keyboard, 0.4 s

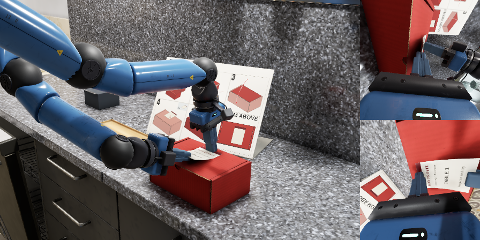R 86 467 1062, 13 98 12, -71 18 -68, 0. L 9 460 990, 68 34 65, 24 -94 24, 0. Base. Camera 576, 0 34 94, 100 0 0

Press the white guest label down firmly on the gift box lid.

L> d1 r3 w1 z12
